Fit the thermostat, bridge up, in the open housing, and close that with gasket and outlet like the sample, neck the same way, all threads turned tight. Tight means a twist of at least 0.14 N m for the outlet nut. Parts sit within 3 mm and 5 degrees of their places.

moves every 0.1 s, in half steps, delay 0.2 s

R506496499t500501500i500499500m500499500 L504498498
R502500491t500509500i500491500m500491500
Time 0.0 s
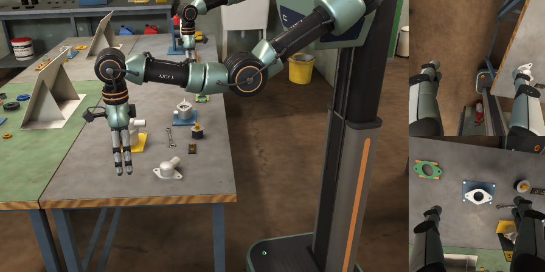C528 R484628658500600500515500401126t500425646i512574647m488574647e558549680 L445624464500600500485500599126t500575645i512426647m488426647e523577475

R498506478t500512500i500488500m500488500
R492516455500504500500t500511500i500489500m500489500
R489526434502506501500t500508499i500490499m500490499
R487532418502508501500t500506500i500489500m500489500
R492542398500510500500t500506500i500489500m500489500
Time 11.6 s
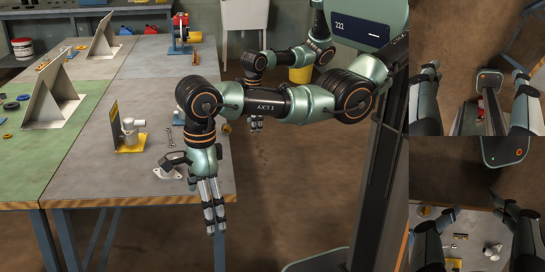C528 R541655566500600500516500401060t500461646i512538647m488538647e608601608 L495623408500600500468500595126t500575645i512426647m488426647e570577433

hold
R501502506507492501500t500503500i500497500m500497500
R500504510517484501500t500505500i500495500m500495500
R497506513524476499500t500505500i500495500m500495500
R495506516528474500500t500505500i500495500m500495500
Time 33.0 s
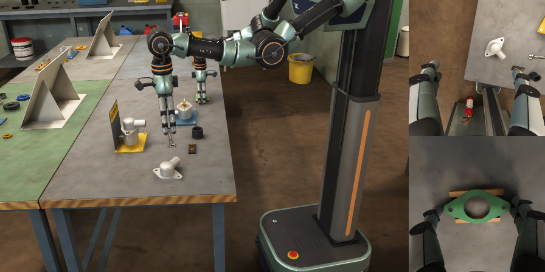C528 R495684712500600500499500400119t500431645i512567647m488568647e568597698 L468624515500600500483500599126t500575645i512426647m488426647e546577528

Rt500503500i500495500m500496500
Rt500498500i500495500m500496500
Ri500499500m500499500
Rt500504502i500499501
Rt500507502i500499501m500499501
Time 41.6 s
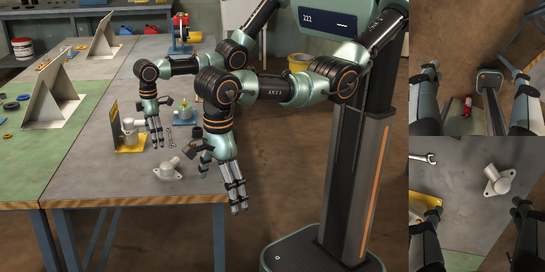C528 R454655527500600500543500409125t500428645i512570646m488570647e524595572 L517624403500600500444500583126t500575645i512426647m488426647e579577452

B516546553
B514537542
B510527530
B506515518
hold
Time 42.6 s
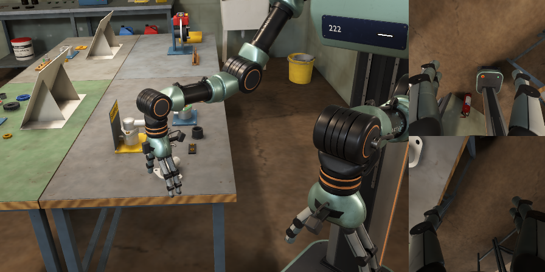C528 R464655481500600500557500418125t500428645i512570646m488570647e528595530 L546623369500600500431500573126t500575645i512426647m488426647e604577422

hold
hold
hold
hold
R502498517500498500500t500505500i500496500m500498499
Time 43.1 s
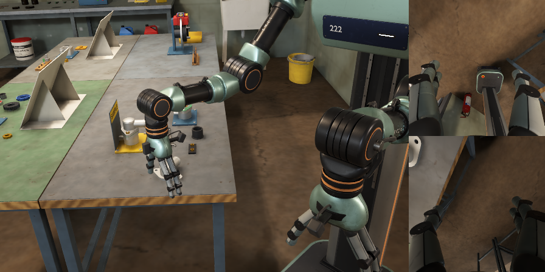C528 R465655480500600500557500418125t500428645i512570646m488570647e528595530 L547624368500600500431500573126t500575645i512426647m488426647e605577422

R501498534500496500500t500513500i500487500m500489499
R499500568500488500500t500512500m500489500
R495500599500480500500t500509500i500488500m500488500
R496504623500474500500t500506500i500488500m500488500
R495506631500470500500i500487500m500488500
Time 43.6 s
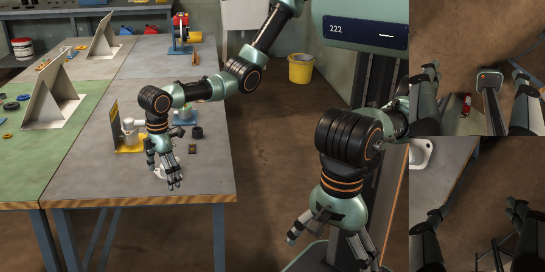C528 R464655492500600500563500422100t500441646i512557646m488559647e528599541 L547624368500600500431500573126t500575645i512426647m488426647e604577422

R495510634500468500500t500505500i500488500m500488500
R495512627500470500500t500507500i500495500m500489500
R495518621500472500500t500508500i500495500m500495500
R496520604500476500500t500509500i500496500m500496500
R498520573500484500500t500509500
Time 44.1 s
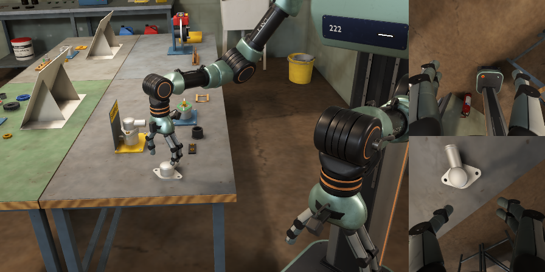C528 R463659525500600500581500442076t500450646i512544646m488542647e528598572 L547623368500600500431500573126t500575645i512426647m488426647e604577422

R502518540t500504500i500494500m500493500
R503512515t500499500i500499500m500499500
R502504507t500503500i500497500m500498500
Rt500503500i500501500m500502500
R503498503
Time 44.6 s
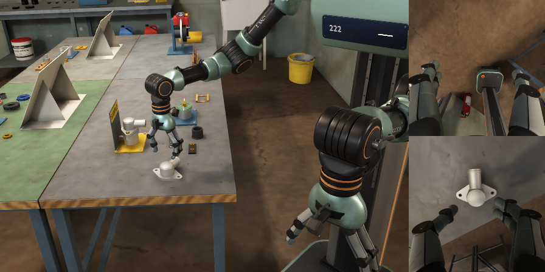C528 R462663535500600500585500448065t500456646i512539647m488538647e528596580 L547624368500600500431500573126t500575645i512426647m488426647e604577422

hold
Ri500501500
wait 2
R503498500
hold
R503498500
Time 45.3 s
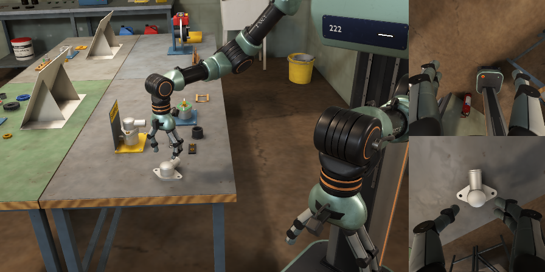C528 R462663535500600500585500447063t500459646i512539646m488540647e528596580 L547624368500600500431500573126t500575645i512426647m488426647e604577422

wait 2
R501508498500498500500
R501522498
R500540500500496500500
R500550500
R500552500
R503542500
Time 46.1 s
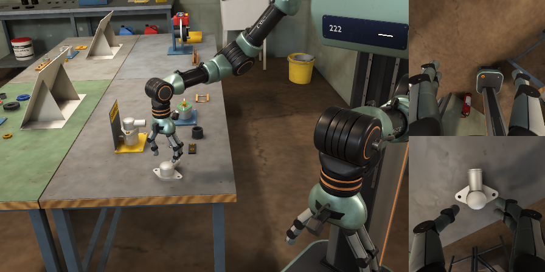C528 R462671535500600500586500449063t500459646i512539646m488540647e529598576 L547624368500600500431500573126t500575645i512426647m488426647e604577422

R503530500
R504520501
hold
R502500501
hold
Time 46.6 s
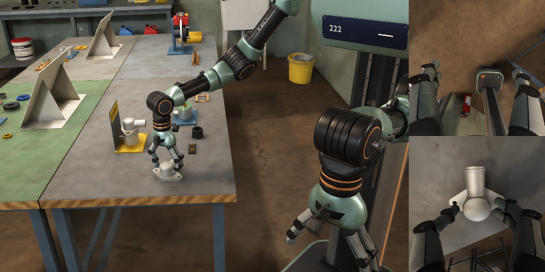C528 R462678535500600500586500449063t500459646i512539646m488540647e530599572 L547624368500600500431500573126t500575645i512426647m488426647e604577422

hold
Rt500504500i500496500m500496500
Rt500505500i500495500m500495500
Rt500505500i500495500m500495500
Rt500505500i500495500m500495500
Rt500505500i500495500m500495500
Rt500506500i500495500m500495500
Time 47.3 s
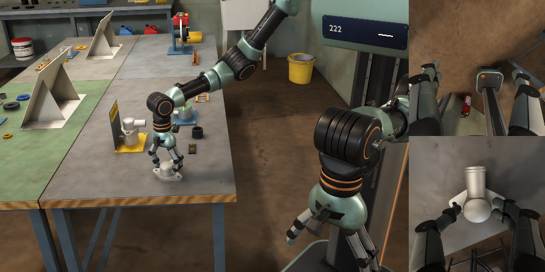C528 R462678535500600500586500449054t500464646i512535647m488535647e530599572 L547624368500600500431500573126t500575645i512426647m488426647e604577422

Rt500506500i500495500m500495500
Rt500501500i500495500m500495500
Ri500500499m500495500
Rt500512497i500493498m500493498
Rt500523493i500486496m500486496
Rt500530488i500479494m500480493
Rt500528489
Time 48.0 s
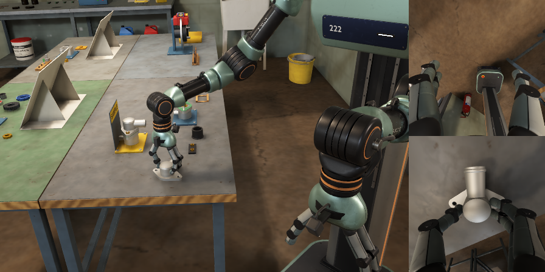C528 R462679535500600500586500449041t500471645i512530646m488528646e530599572 L547624368500600500431500573126t500575645i512426647m488426647e604577422

R503486500i500478494m500479494
R503474500
R502448501
R503426503
R503408500
R503406500
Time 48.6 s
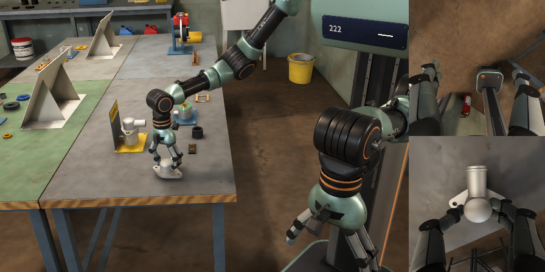C528 R462670535500600500586500449041t500471645i512530646m488528646e529598577 L547624368500600500431500573126t500575645i512426647m488426647e604577422

R503422500
R502444501
R502468501
R503486500
hold
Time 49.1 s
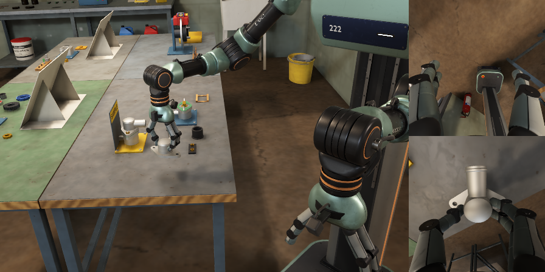C528 R462654535500600500586500449041t500471645i512530646m488528646e526593583 L547624368500600500431500573126t500575645i512426647m488426647e604577422

hold
B500498497
B500492486
B499484470
B498475455
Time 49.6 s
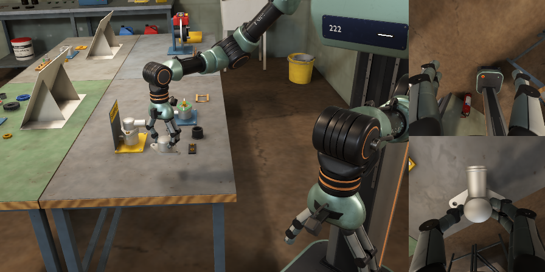C528 R462653540500600500585500447041t500471645i512530646m488528646e526593586 L542624371500600500433500574126t500575645i512426647m488426647e602577423

B497468442
B497462432
B496460426
B496458422
B496460425
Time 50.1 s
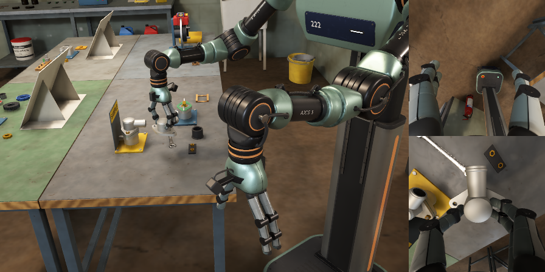C528 R458654585500600500573500432041t500471645i512530646m488528646e531593618 L504624403500600500449500586126t500575645i512426647m488426647e573577443

B497465434
B497469442
B498476455
B499484470
B499492485
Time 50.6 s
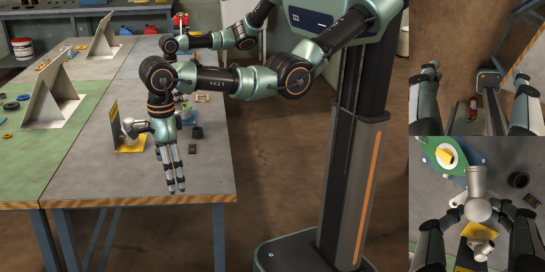C528 R466654636500600499556499417041t500471645i512530646m488528646e545593651 L470623449501600500470501595126t500575645i512426647m488426647e546577471

hold
hold
hold
hold
hold
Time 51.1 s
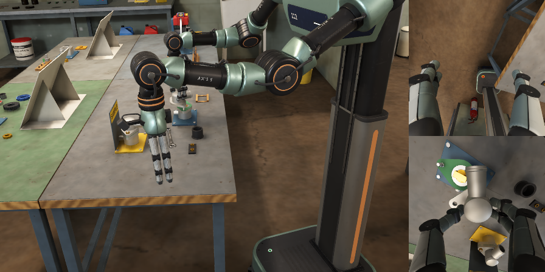C528 R468653640500600500554500416041t500471645i512530646m488528646e547593654 L468624453500600500472500596126t500575645i512426647m488426647e543577475

hold
hold
hold
hold
R510492510500514500500
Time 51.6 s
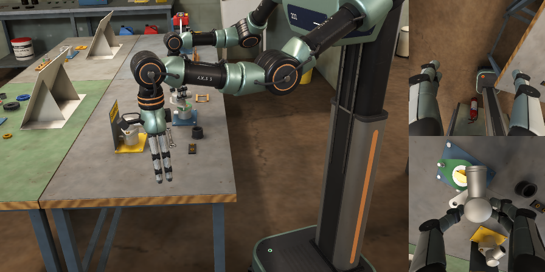C528 R468653641500600500554500416041t500471645i512530646m488528646e547593655 L467623454500600500472500596126t500575645i512426647m488426647e543577475

R516490528500530500500
R524488550500558500500
R531488561500576500500
R527494553500566500500
R521500535500544500500
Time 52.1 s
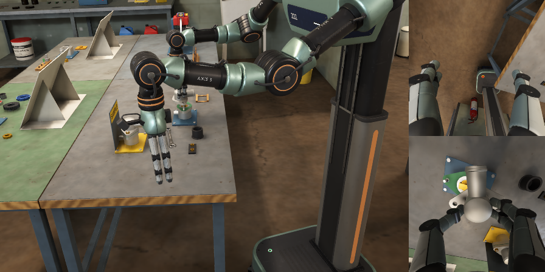C528 R472652649500600500521500402041t500471645i512530646m488528646e551586663 L467624453500600500472500596126t500575645i512426647m488426647e543577475

R512502514500522500500
R508498506501510498500
hold
R503496500
R503496500
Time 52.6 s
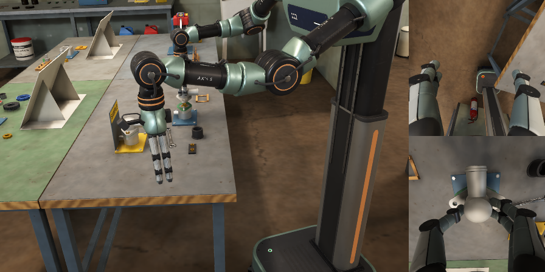C528 R474653654501600500499500400041t500471645i512530646m488528646e552583667 L467624453500600500472500596126t500575645i512426647m488426647e543577475

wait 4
R502508501
R500520503
R500526503
R501524498
R503520500500500500500t500526491i500477493m500478493
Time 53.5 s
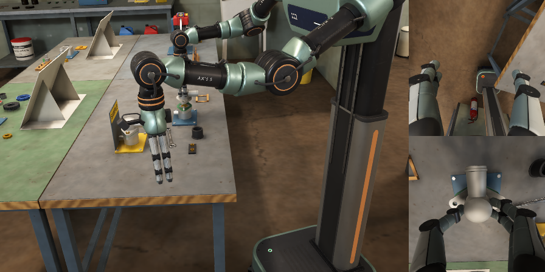C528 R474656655501600500499500400041t500471645i512530646m488528646e552585665 L467624453500600500472500596126t500575645i512426647m488426647e543577475

R504518498
R503516500
R501512498
R501506498
hold
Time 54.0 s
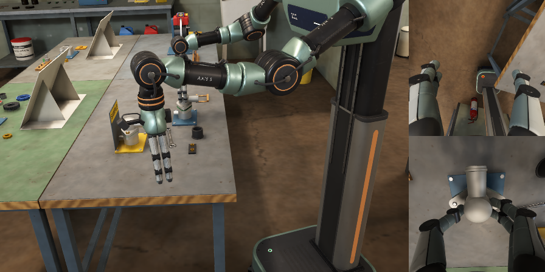C528 R474662655501600500499500400041t500471645i512530646m488528646e552588662 L467623453500600500472500596126t500575645i512426647m488426647e543577475

hold
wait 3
R504496501
hold
hold
hold
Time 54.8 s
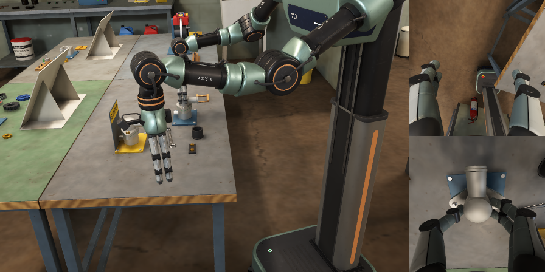C528 R474663655501600500499500400041t500471645i512530646m488528646e552588662 L467624453500600500472500596126t500575645i512426647m488426647e543577475

Rt500517495i500480496m500482496
Rt500507501i500495502m500497501
Rt500482506i500514505m500521505
R503498500t500461502i500532503m500532503
Rt500460498i500534500m500537499
Rt500472495i500528496m500525496
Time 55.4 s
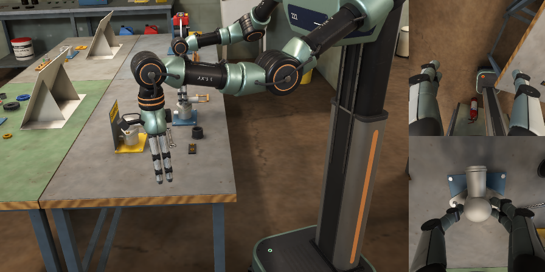C528 R474663655501600500499500400088t500446651i512550651m488551651e552588662 L467624453500600500472500596126t500575645i512426647m488426647e543577475

Rt500487496i500518496m500517496
Rt500494498
hold
Rt500497499
Rt500502500i500498500m500498500
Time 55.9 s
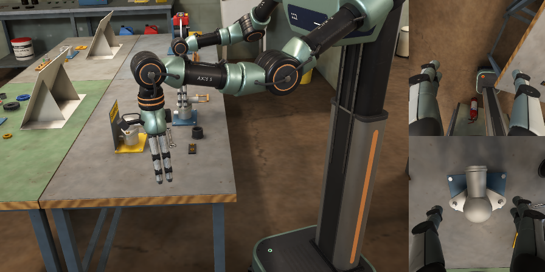C528 R474663655501600500499500400126t500426646i512573647m488573647e552589662 L467624453500600500472500596126t500575645i512426647m488426647e543577475

R503482500t500513500i500490500m500489500
R503462497i500489500m500488500
R505442478t500511499i500490499m500489499
R509432453500502500500t500507499i500490499m500490499
R516446413500504500500t500506500i500490500m500489500
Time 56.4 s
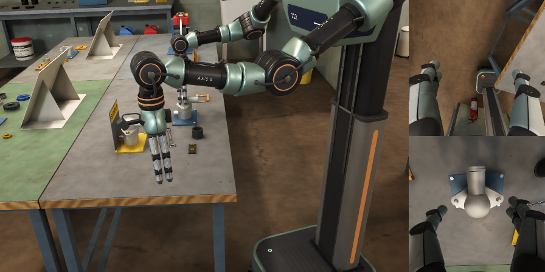C528 R474655653500600500499500400104t500439645i512560647m488559647e552586665 L467624453500600500472500596126t500575645i512426647m488426647e543577475

R521476378500506500500t500505500i500489500m500488500
R523504357500508500500t500506500i500488499m500488497
R521516353500508500500t500507500i500489496m500488493
R520524354500508500500t500508500i500488490m500487487
R521528358499508502500t500509499i500487485m500488487
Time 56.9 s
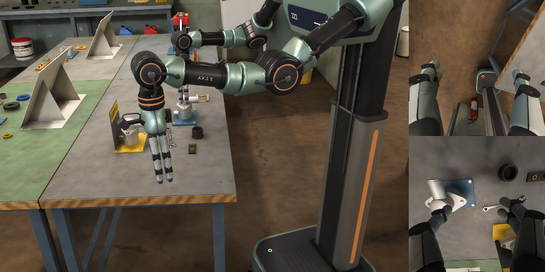C528 R478652624500600500494500400079t500447645i512545645m488542644e554599649 L467624453500600500472500596126t500575645i512426647m488426647e543577475

R524534358499508502500t500509496i500488488m500489491
R523536362500508500500t500509492i500489493m500490496
R521542368500508500500t500510488i500490498m500491499
R516546377500506500500t500511488i500488500m500487500
R514540409t500510492i500488500
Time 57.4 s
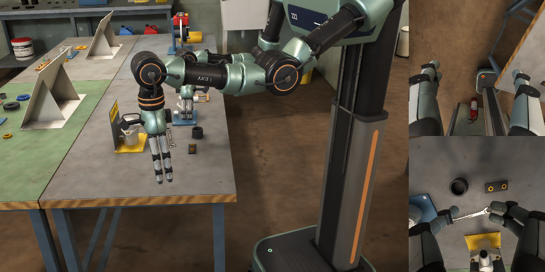C528 R483661589500600500487500401046t500462638i512526631m488525631e559612611 L467624453500600500472500596126t500575645i512426647m488426647e543577475

R510532446t500507496i500495500m500494500
R505520478t500506499i500495499m500497499
R503508493499502502500t500505500
Rt500508500i500498500
R502500501m500499500
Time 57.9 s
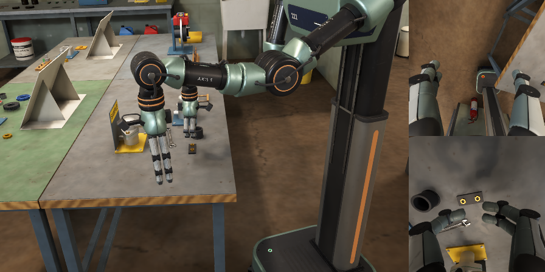C528 R484669575500600500485500401024t500474630i512515631m488515631e561612598 L467624453500600500472500596126t500575645i512426647m488426647e543577475

Rt500506500
Rt500505500
Rt500502499i500498499m500498499
Rt500501500i500499500m500500501
Rt500502499i500498499m500498499
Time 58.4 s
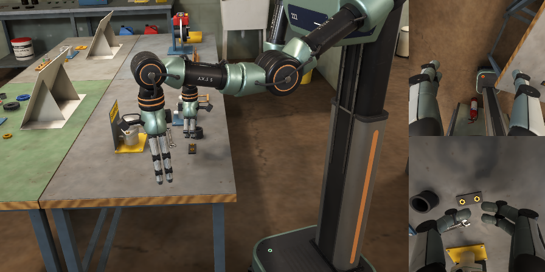C528 R484669575500600500485500401014t500483629i512514630m488514631e561612598 L467624453500600500472500596126t500575645i512426647m488426647e543577475

Rt500502500i500501500m500501500
R503498500
hold
R503502500
R502514501500498500500
R500532503500496500500
R499554504500494500500
R499566504
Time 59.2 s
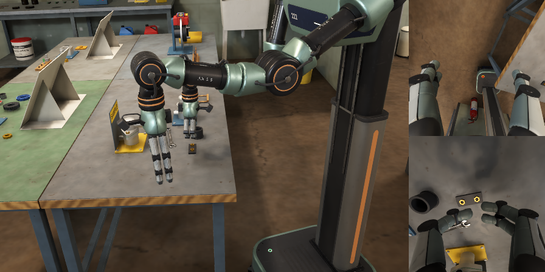C528 R484671575500600500486500401013t500485629i512515630m488515630e561612598 L467624453500600500472500596126t500575645i512426647m488426647e543577475

R499562504500496500500
R499542502
R502524501
R503512500
hold
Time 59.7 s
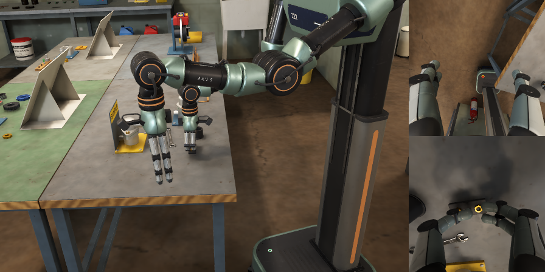C528 R484685575501600500489500401013t500485629i512515630m488515630e559611599 L467624453500600500472500596126t500575645i512426647m488426647e543577475

hold
Rt500499501
hold
hold
Rt500501501i500498500m500498500
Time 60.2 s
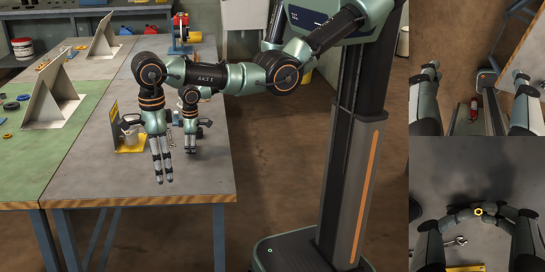C528 R484686575500600500489500401013t500485629i512515630m488515630e558611599 L468624453500600500472500596126t500575645i512426647m488426647e543577475

R504498501t500504501i500495500m500495500
hold
R502498501t500504500i500495500m500495500
R502490501t500504500i500495500m500495500
R503484500t500504500i500495500m500495500
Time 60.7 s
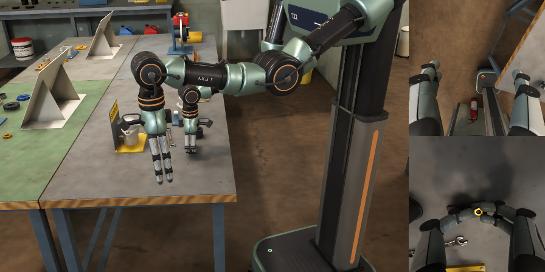C528 R484686575500600500489500401004t500489629i512510630m488510630e559611599 L467624453500600500472500596126t500575645i512426647m488426647e543577475

R503480500t500499500i500497500m500499500
R502480501t500501498i500498498m500498498
R502486501t500502497i500498497
Rt500505498i500497498m500496498
Rt500505498i500496498
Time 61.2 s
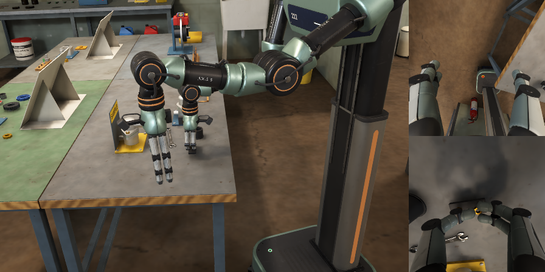C528 R484682575500600500489500401002t500489629i512508631m488508631e560611599 L467624453500600500472500596126t500575645i512426647m488426647e543577475

Ri500495498m500495498
Rt500505497m500495497
Rt500506497i500494497m500494497
Rt500507496i500494496m500494496
R500498500
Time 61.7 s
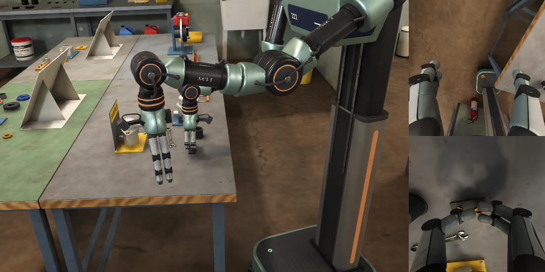C528 R484682575500600500489500401002t500490629i512508631m488508631e559611599 L467624453500600500472500596126t500575645i512426647m488426647e543577475

hold
hold
hold
R512498497
R522498492
R528498487
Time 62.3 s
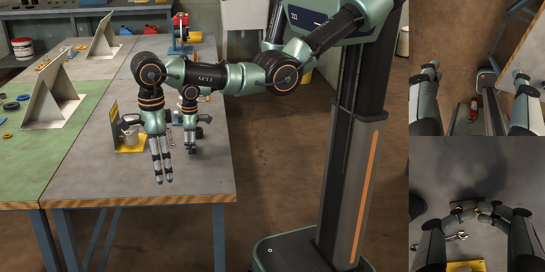C528 R484682575500600500489500401002t500490629i512508631m488508631e560611599 L467624453500600500472500596126t500575645i512426647m488426647e543577475

R531498484
R534498483
R533500485
R527508488
R520516491
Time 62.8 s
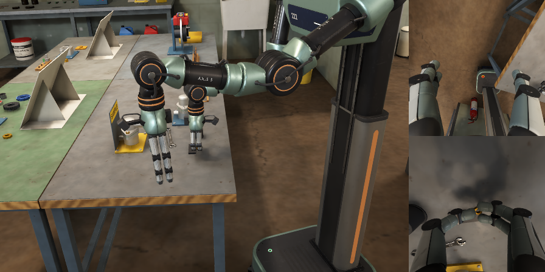C528 R491682571500600500489500401002t500490629i512508631m488508631e567612595 L468624453500600500472500596126t500575645i512426647m488426647e543577475

R511522496
R504522501
R502518501
R502512501
R502506501
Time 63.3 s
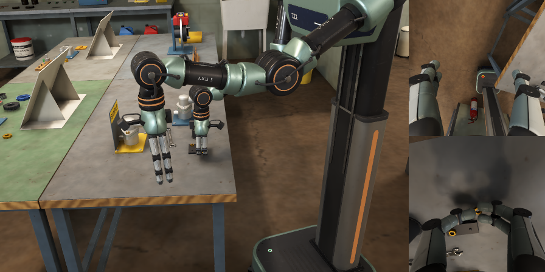C528 R494687570500600500489500401002t500490629i512508631m488508631e569612594 L467624453500600500472500596126t500575645i512426647m488426647e543577475

hold
hold
hold
Rt500505497i500495498m500495498
Rt500502499i500498499m500498499
Rt500499500i500501500m500501500
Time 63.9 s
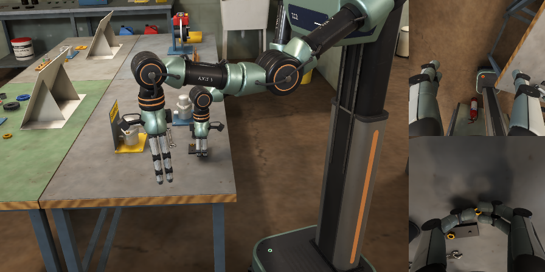C528 R494687570500600500489500401002t500489629i512508631m488508631e568612594 L468624453500600500472500596126t500575645i512426647m488426647e543577475

Rt500498500i500502500m500502500
Rt500496500i500504500m500504500
Rt500495500i500505500m500505500
Rt500496500
Rt500498500i500503500m500503500
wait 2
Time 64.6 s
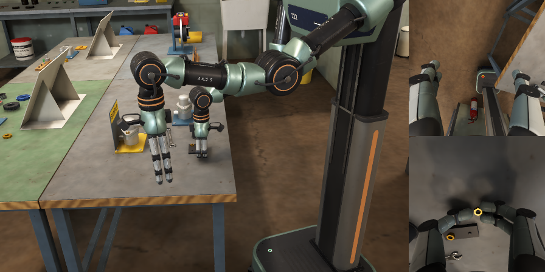C528 R494688570500600500489500401013t500484629i512514631m488514631e568612594 L468624453500600500472500596126t500575645i512426647m488426647e543577475

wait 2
R500496500
R502482501
R502466501
R503448500
R501440498
R500446500
